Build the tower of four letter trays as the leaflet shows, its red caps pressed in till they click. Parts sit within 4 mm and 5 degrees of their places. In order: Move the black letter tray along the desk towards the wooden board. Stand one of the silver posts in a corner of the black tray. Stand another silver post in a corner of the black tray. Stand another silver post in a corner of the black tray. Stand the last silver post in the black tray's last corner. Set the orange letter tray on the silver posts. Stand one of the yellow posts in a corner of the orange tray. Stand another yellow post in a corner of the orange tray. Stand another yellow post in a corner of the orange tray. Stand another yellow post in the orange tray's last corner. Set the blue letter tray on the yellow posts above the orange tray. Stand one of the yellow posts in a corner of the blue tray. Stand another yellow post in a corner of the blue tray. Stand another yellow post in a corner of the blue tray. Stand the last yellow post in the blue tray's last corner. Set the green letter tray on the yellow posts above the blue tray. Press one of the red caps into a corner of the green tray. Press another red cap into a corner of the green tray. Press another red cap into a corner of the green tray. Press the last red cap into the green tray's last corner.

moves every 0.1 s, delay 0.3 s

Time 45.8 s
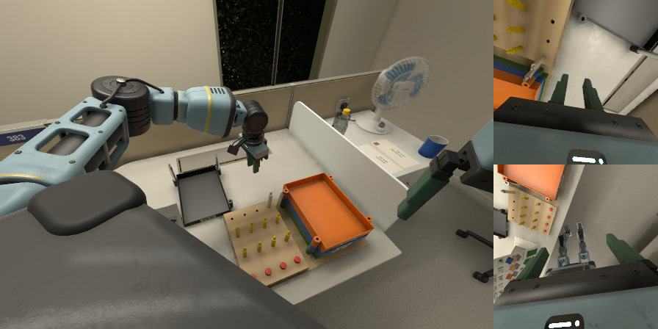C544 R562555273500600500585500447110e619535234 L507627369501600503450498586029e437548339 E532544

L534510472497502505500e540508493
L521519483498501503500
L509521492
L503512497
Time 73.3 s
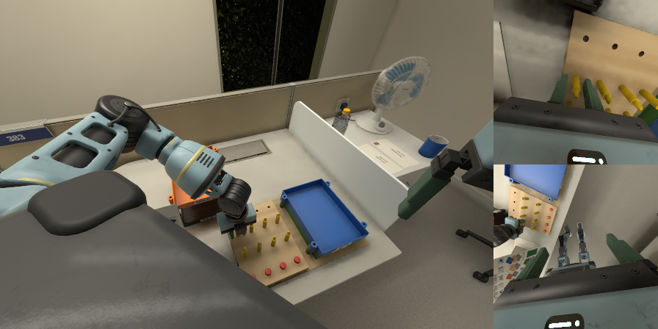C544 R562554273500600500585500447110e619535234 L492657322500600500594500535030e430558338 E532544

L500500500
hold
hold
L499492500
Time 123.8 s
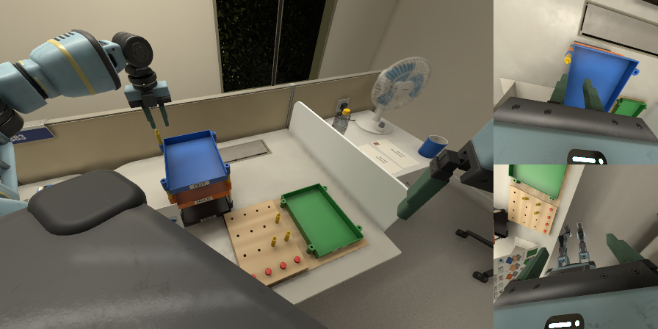C544 R562555274500600500585500447110e619535234 L432588381500600501594500535030e388539318 E532544

L547510478
L546511478
L546512478e524492514
L547512478
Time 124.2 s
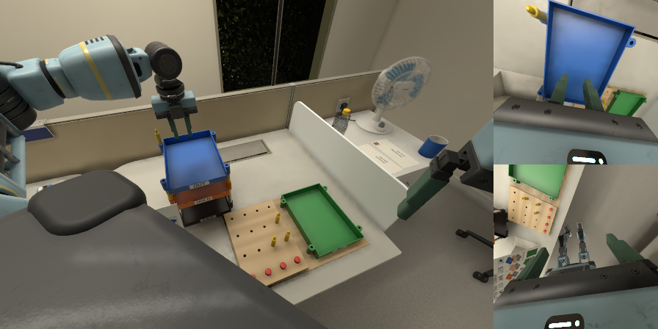C544 R562555274500600500585500447110e619535234 L452592371499600501594500535030e393536322 E532544

L547510479
L546511478
L546514479500500499500e536497514
L545518479e538499513
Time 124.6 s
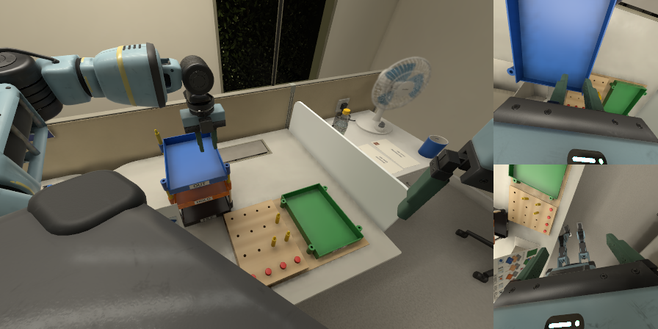C544 R562555274500600500585500447110e619535234 L473597361499600501594500535030e404534329 E532544

L542524481e536502511
L538530482e537508510
L535535484e537513509
L533538485e536516507
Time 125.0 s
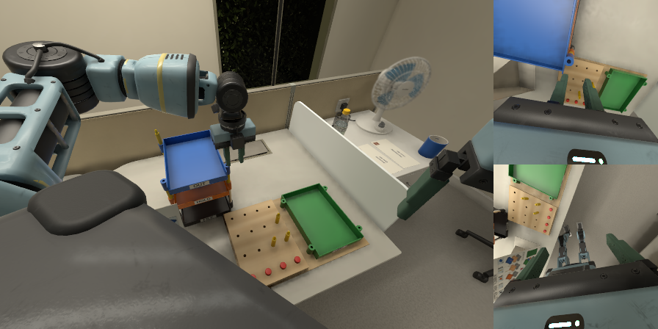C544 R562555274500600500585500447110e619535234 L493603352500600500594500535030e420533335 E532544

L533538485500500499500e536518505
L533537485e537518502
L532539485e538521500
L531537485e536521498
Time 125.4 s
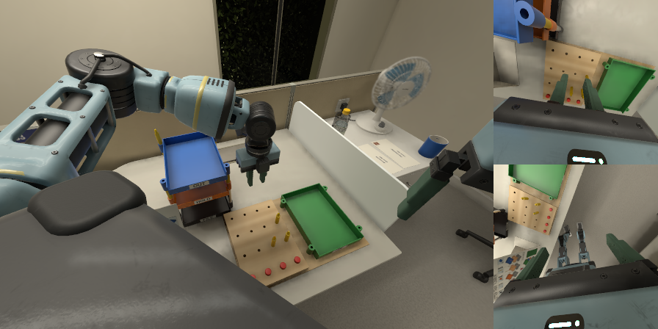C544 R562555273500600500585500447110e619535234 L508618344500600500594501535030e436538339 E532544

L524534488
L517525492
L509514496
hold
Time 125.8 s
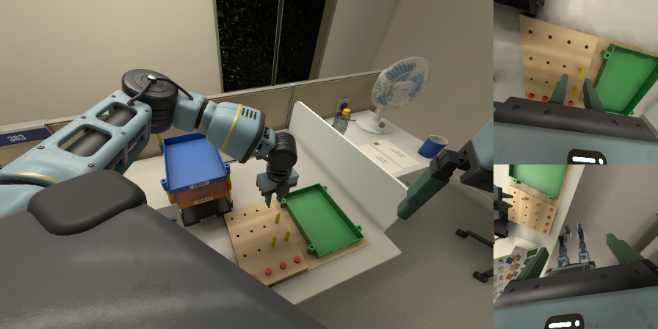C544 R562555274500600500585500447110e619535234 L522635338500600500593500536030e453547339 E532544

hold
hold
L499514501
L498528501
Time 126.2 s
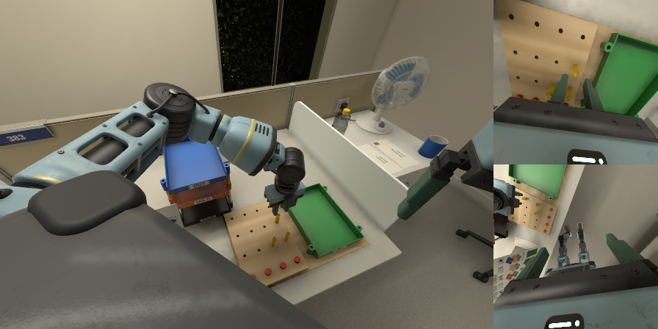C544 R562555273500600500585500447110e619535234 L527642335500600500593500536030e459552338 E532544

L498535500
L500531501e508517496
L500521500e506510497
L501509500
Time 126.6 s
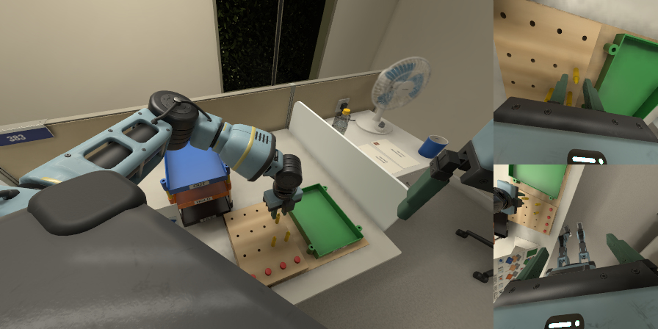C544 R562555273500600500585500447110e619535234 L526650336500600500593500535030e459555338 E532544

hold
L500501500
L500500500500500500470
hold
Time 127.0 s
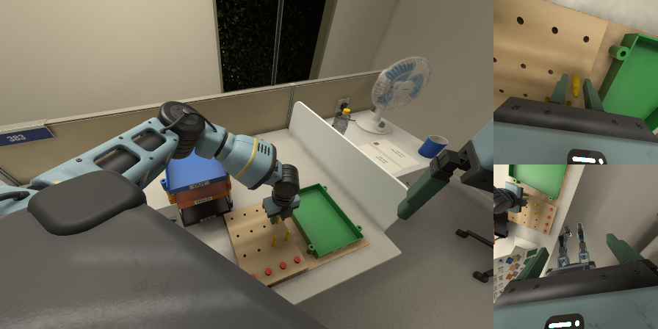C544 R562555274500600500585500447110e619535234 L527658336500600500593500536030e462561337 E532544

hold
hold
L499498500
L499489501
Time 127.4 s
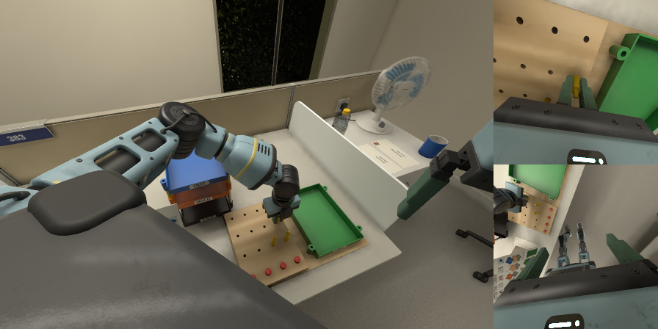C544 R562555274500600500585500447110e619535234 L527658336500600500593500535013e462561336 E532544

L498478503
L491468511
L482463520
L474465528e469476506
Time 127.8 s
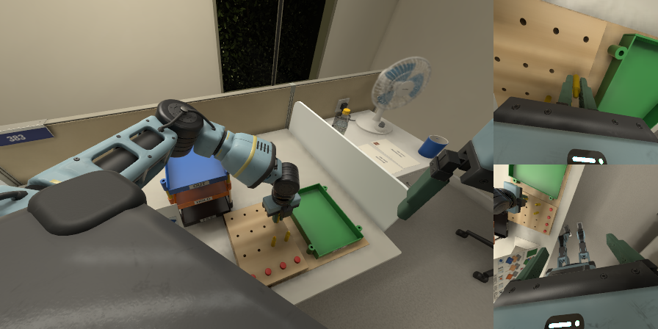C544 R562555274500600500585500447110e619535234 L526656336500600500594500535013e461560337 E532544

L469469533e468479504
L468471535e467483502
L468471536e468486500
L467473537e471488498
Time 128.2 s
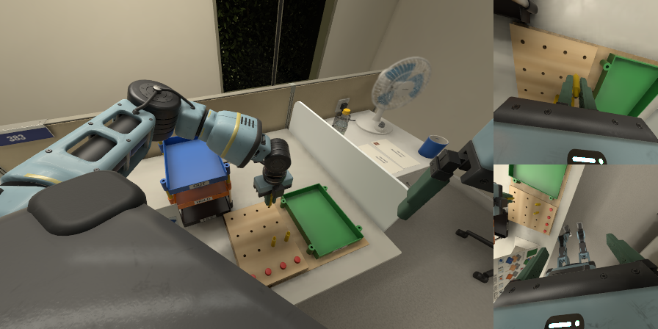C544 R562555273500600500585500447110e619535234 L518639346501600500594499535013e451550339 E532544

L467472537e473489497
L467472536e476490497
L466474536e479492497
L467472537e483492497
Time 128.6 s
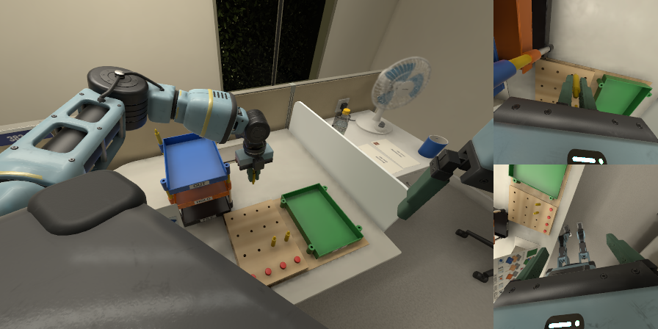C544 R562555274500600500585500447110e619535234 L504627362501600500594499535013e437544340 E532544

L468473536e487493497
L467473536e490494498
L467472536e494493499
L468473536499500500500
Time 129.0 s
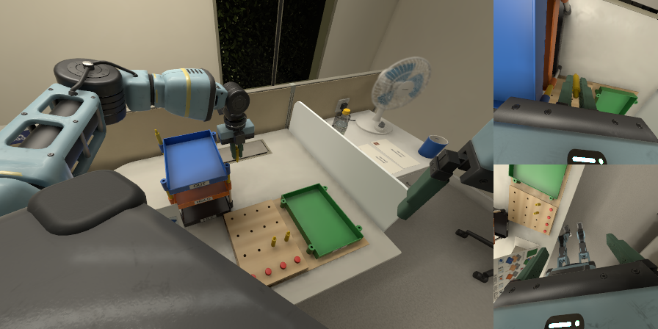C544 R562555274500600500585500447110e619535234 L489615378501600500594499535013e427540338 E532544

L469473535
L473478530
L479483523
L489491512
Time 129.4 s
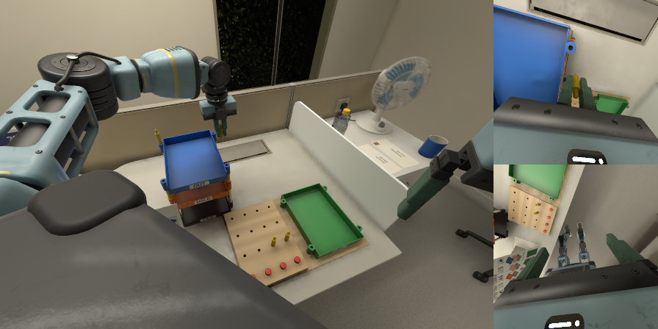C544 R562555274500600500585500447110e619535234 L476605392501600500594499535013e424537337 E532544

L497497504
hold
hold
L500509500
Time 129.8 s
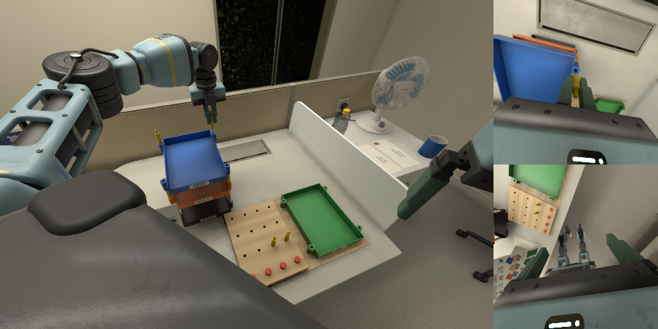C544 R562555274500600500585500447110e619535234 L467597402501600499594500535013e426537337 E532544

L499519500
L499522500
L500519501e502505501
L500511500
L500503500
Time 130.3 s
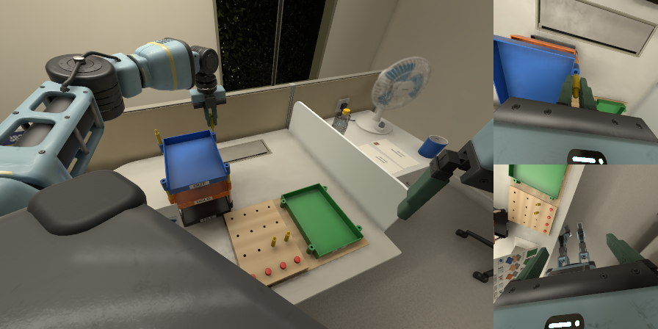C544 R562555274500600500585500447110e619535234 L467601402500600500594500535013e426539338 E532544

hold
hold
L500501500499500500513
hold
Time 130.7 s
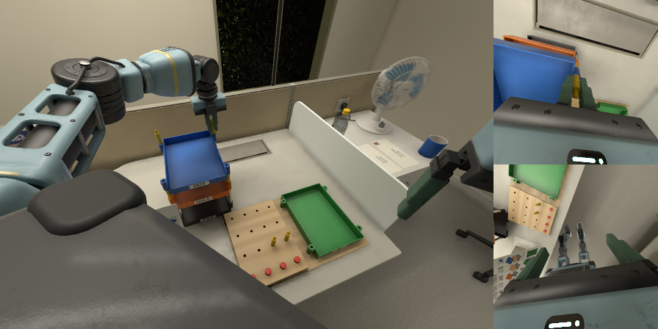C544 R562555274500600500585500447110e619535234 L467606402501600500594500535013e427540338 E532544

L500501500500500500500
hold
L500497500
L501486499
L503475496500500500504
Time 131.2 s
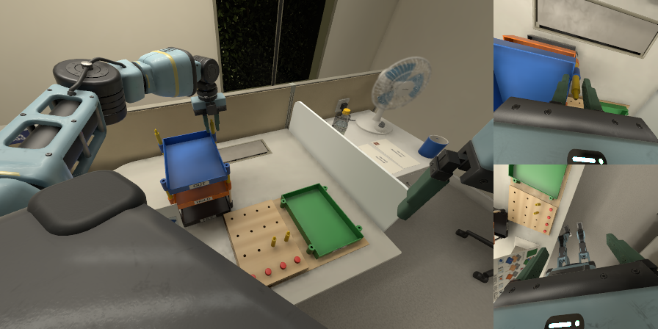C544 R562555274500600500585500447110e619535234 L467606402500600499594500535026e427540338 E532544

L510471483
L518475469
L524490460e485488494
L527506456500500501500
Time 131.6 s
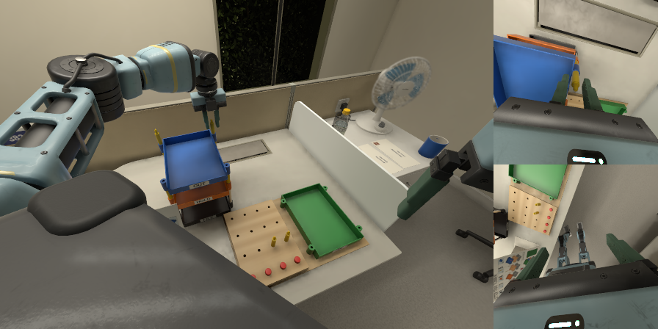C544 R562555273500600500585500447110e619535234 L468601402501600499594500535030e426538337 E532544

L529515455
L529518455500500500500
L528517455e502500501
L528518455e507499502
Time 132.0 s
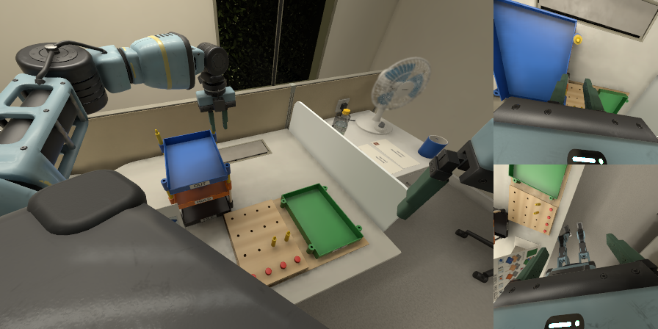C544 R562555274500600500585500447110e619535234 L478596386500600500594500535030e420533335 E532544

L528520456e510501503
L527523457
L526527458500500500500
L525529460
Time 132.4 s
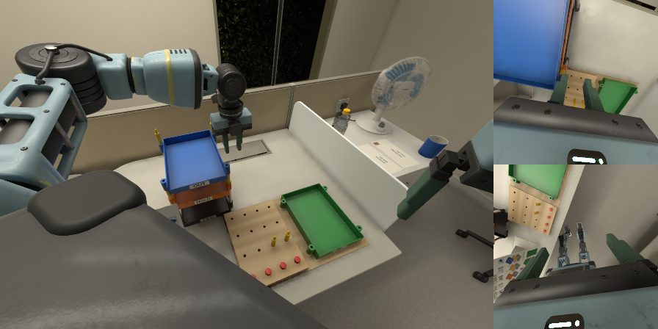C544 R562555274500600500585500447110e619535234 L490603365500600500594500535030e421534336 E532544

L525532461e526508505
L524534462
L524534462
L523535462
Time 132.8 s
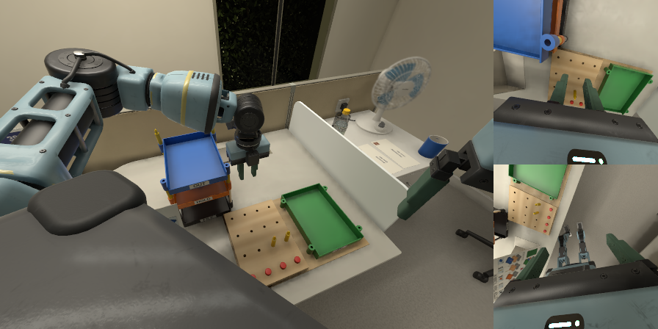C544 R562555274500600500585500447110e619535234 L501615347500600500594500535030e429537338 E532544

L524534462
L523533464e537518499
L520528469
L515521476
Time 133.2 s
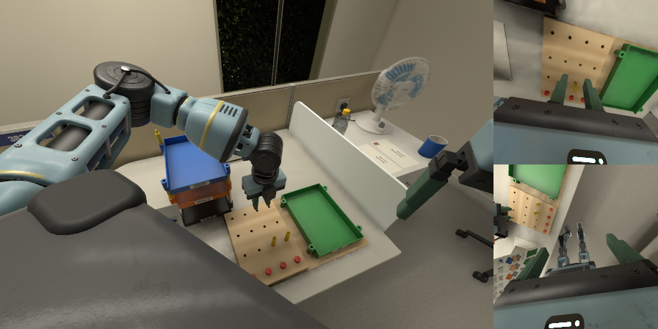C544 R562555274500600500585500447110e619535234 L512630330499600500594501535030e443543340 E532544

L508511487
L502504496
hold
L500500500501500500500
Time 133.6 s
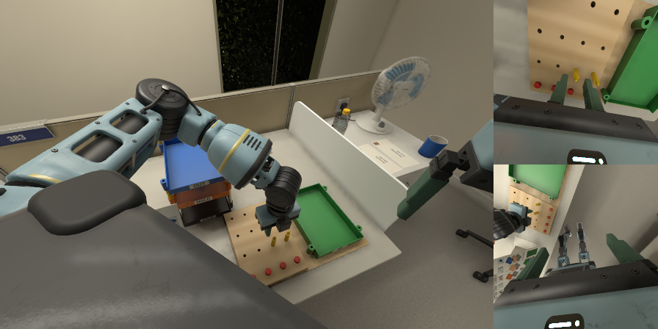C544 R562555274500600500585500447110e619535234 L520642316499600500594501535030e456550339 E532544

hold
hold
L500513501
L500527501
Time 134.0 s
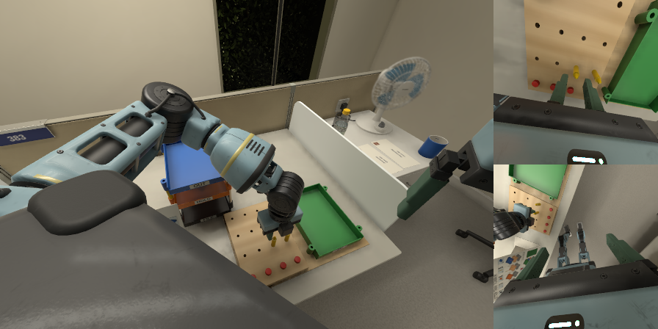C544 R562555274500600500585500447110e619535234 L521643315499600500593500536030e458551338 E532544

L500533500
L501530500
L500520500
L500509500
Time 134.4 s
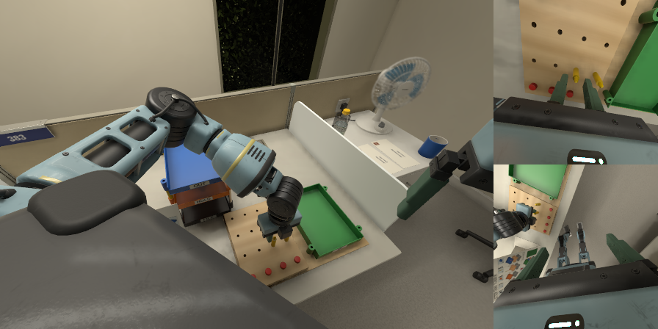C544 R562555274500600500585500447110e619535234 L521649315499600500593501535030e459555338 E532544

hold
hold
L500500500500500500470
hold
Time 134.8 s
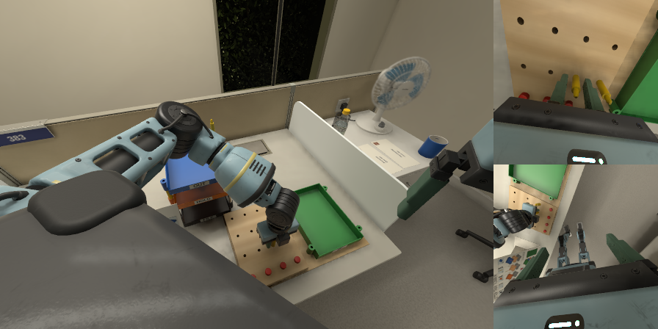C544 R562555274500600500585500447110e619535234 L521658315499600500594501535030e460561337 E532544

hold
hold
L500498500e501496501
L499490500e499491502
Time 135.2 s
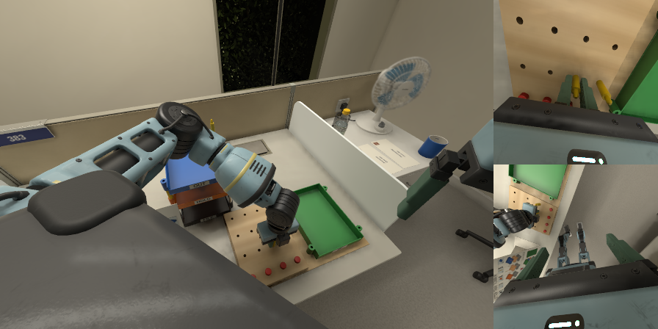C544 R562555274500600500585500447110e619535234 L521658315499600500594500535013e460561337 E532544

L498480501e494486503
L492471505e485480505
L483466509e475476506
L474464514e465474506
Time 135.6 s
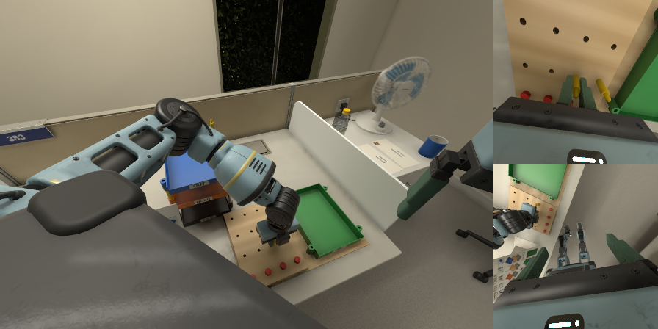C544 R562555273500600500585500447110e619535234 L521656315499600500594501535013e460559337 E532544

L468465518e458475504
L464469518e454478501
L462470519e452480497
L461470518e451483493
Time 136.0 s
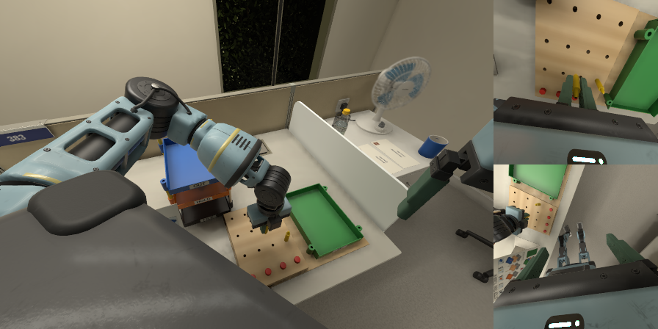C544 R562555274500600500585500447110e619535234 L512640320500600501594500535013e450549339 E532544

L461470516e451485490
L461471514e451488487
L460471513e450491483
L460469513e453495480
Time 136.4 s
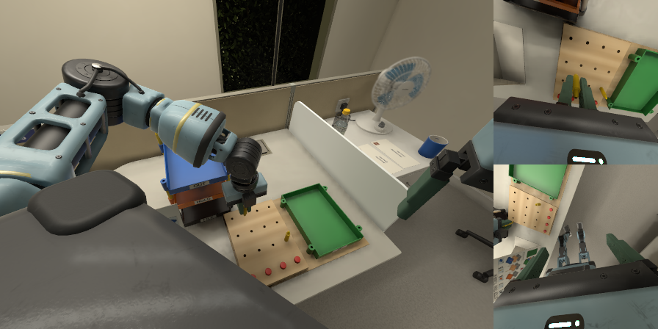C544 R562555274500600500585500447110e619535234 L496626328500600501594500535013e429541338 E532544

L459470513499500501500e453497477
L458473512
L458472511
L455476510
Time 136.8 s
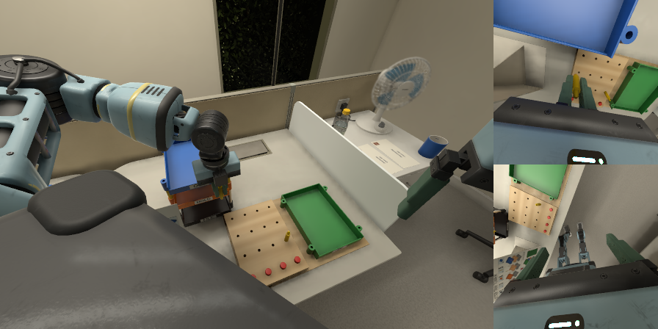C544 R562555274500600500585500447110e619535234 L481615333501600501594499535013e407537331 E532544

L453480510500500500500
L452485509
L452488508
L459492506
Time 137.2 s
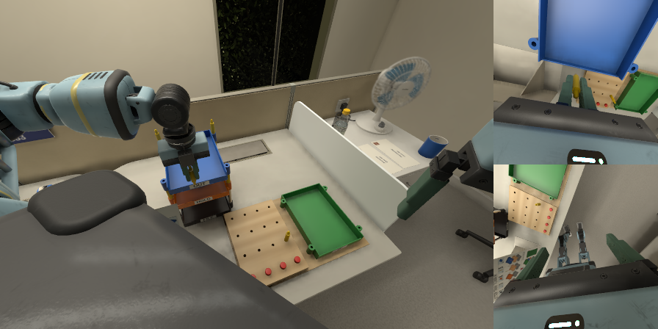C544 R562555274500600500585500447110e619535234 L459602338500600500594500535013e388540318 E532544

L469496504
L483498502
hold
L500500501
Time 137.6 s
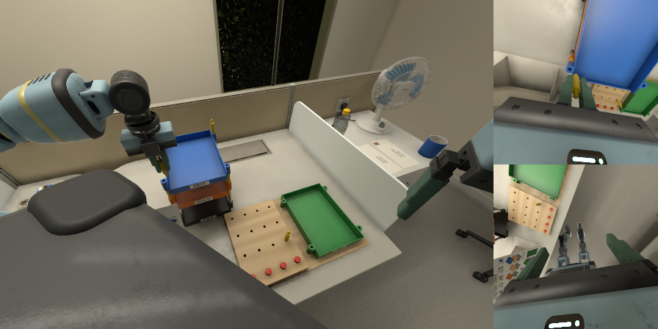C544 R562555274500600500585500447110e619535234 L440597341501600500594499535013e375549304 E532544

hold
L500502500
L502510498
L503518496
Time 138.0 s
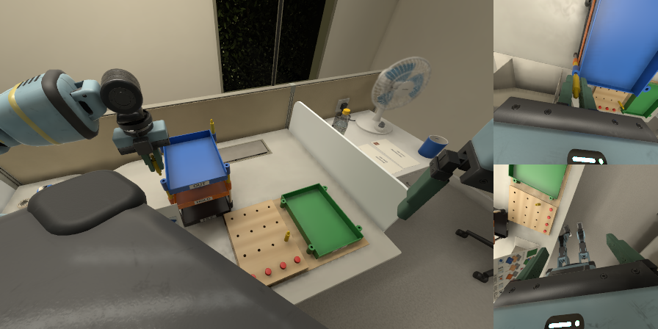C544 R562555274500600500585500447110e619535234 L438597342500600500594500535013e373551301 E532544

L503520497
L501518499501500500500
L500511500
hold
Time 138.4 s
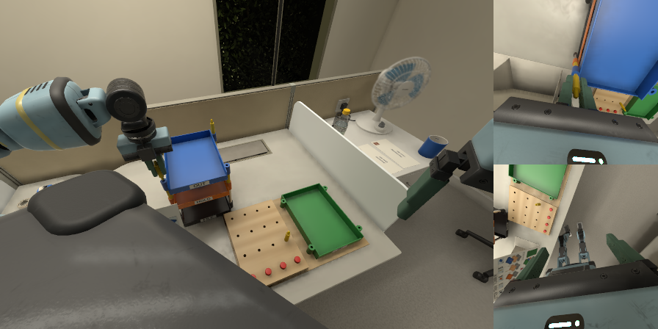C544 R562555274500600500585500447110e619535234 L438601341500600500594500535013e373551301 E532544

L500502500
hold
hold
L500502500499500500513
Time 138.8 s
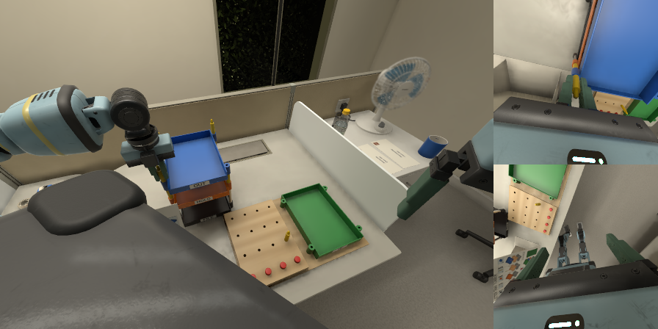C544 R562555274500600500585500447110e619535234 L438606341500600501594499535013e372551301 E532544

hold
hold
hold
L500497500
L500487500
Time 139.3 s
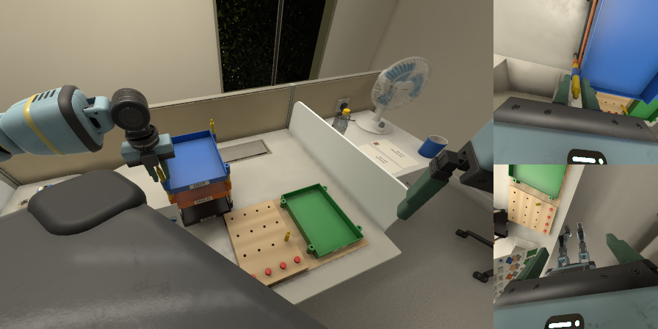C544 R562555274500600500585500447110e619535234 L438606340500600500594500535026e373551301 E532544

L501475500500500500504
L505463500
L512458498
L528471496
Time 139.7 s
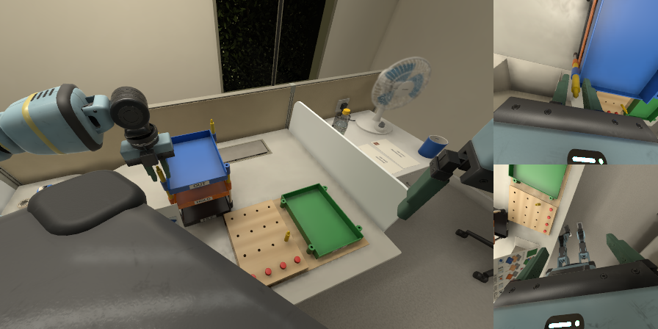C544 R562555274500600500585500447110e619535234 L438605340500600500594500535026e373551301 E532544

L543491495
L548509494e529475532
L547520494500500500500e532476530
L546525493
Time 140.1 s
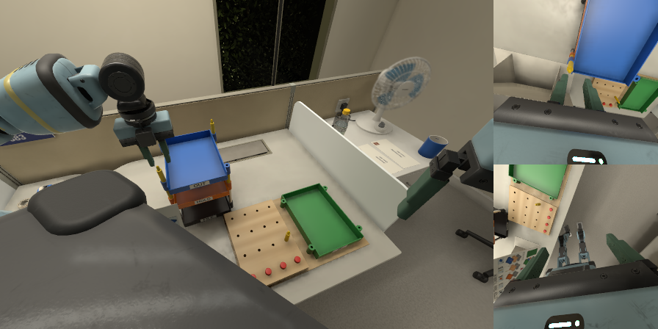C544 R562555274500600500585500447110e619535234 L445589340500600501594500535030e377546307 E532544

L545529492
L545528492
L544530491
L544530490e547496523
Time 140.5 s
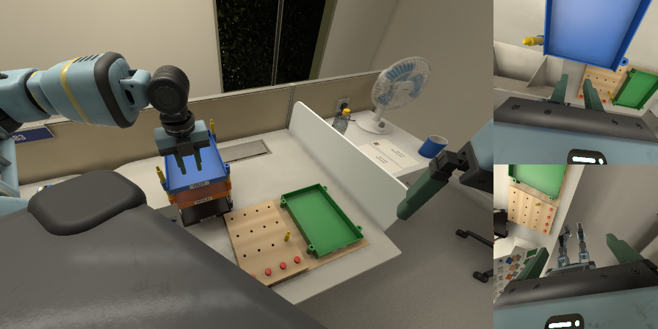C544 R562555273500600499585500447110e619535234 L465596337499600500594501535030e391536320 E532544

L544529490e549498520
L544528490e550503517
L543529490500500499500e550509514
L544529489e550512511
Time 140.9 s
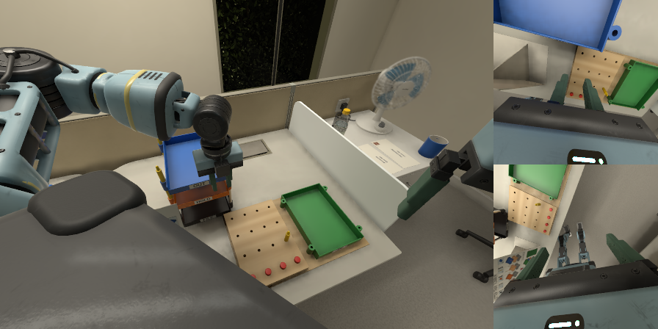C544 R562555274500600500585500447110e619535234 L484608333499600500594501535030e411534332 E532544

L543529488e550515508
L543528488e549516504
L543528487e549518500
L543527487e547519496
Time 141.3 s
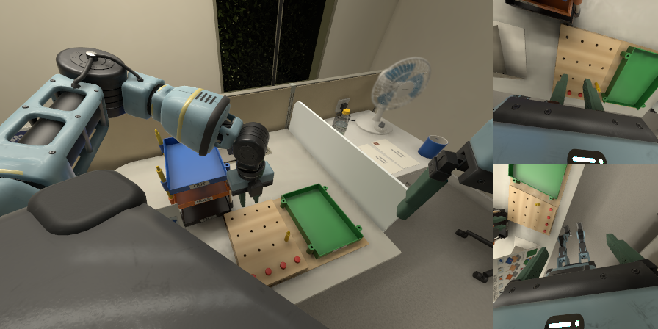C544 R562555274500600500585500447110e619535234 L504621328499600500594501535030e434537338 E532544

L540528487e544520494
L532526489e535519493
L521523493e524517494
L511512497
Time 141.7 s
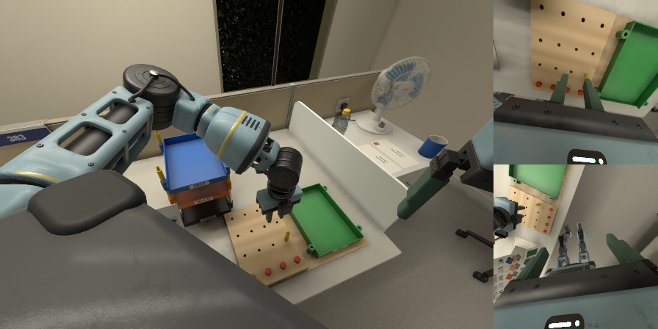C544 R562555274500600500585500447110e619535234 L520632323499600500594501535030e456545339 E532544

L502505499
hold
hold
L500513501
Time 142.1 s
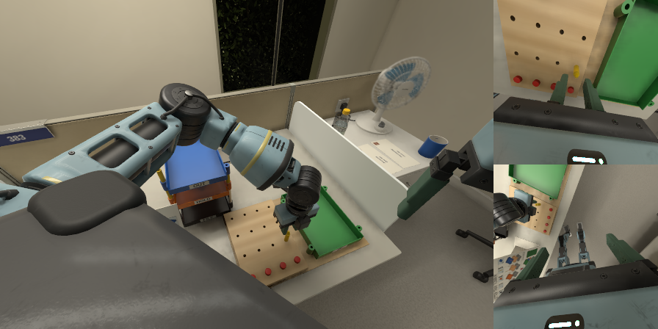C544 R562555274500600500585500447110e619535234 L532643319499600500594501535030e467551336 E532544

L500527501
L500533500
L501529501
L500520500
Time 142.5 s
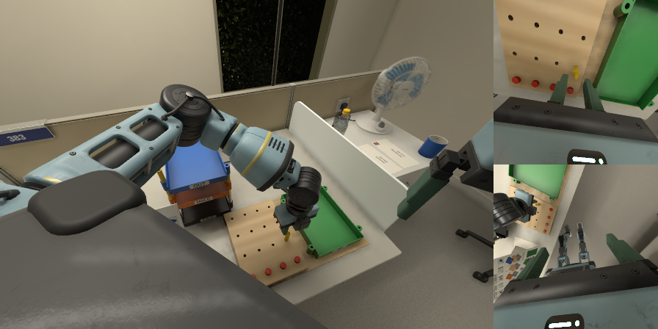C544 R562555274500600500585500447110e619535234 L533645319500600500594500535030e467553336 E532544

L499509500
L500503500e502499500
Le502497500
hold
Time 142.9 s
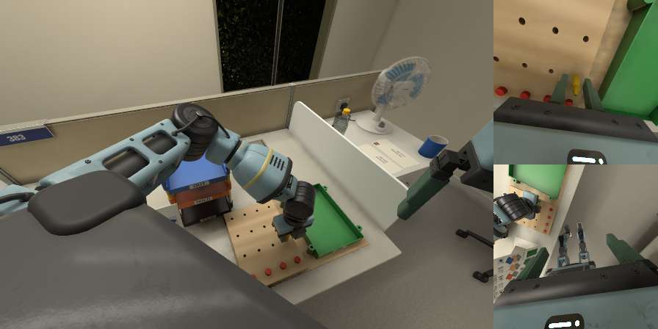C544 R562555274500600500585500447110e619535234 L533656319499600500594501535030e469561334 E532544

L500499500500500500470
hold
hold
hold
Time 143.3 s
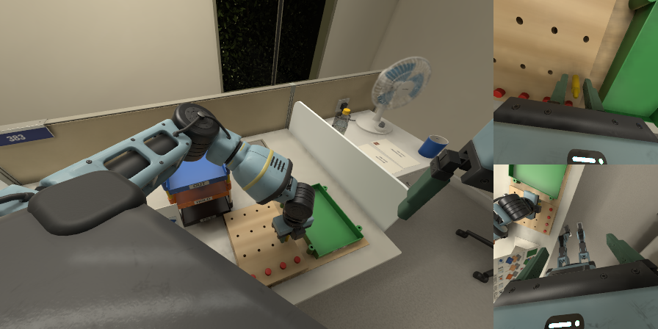C544 R562554273500600500585500447110e619535234 L533658319500600500594500535030e470560334 E532544

L500498500
L499490500
L498480501
L493470506
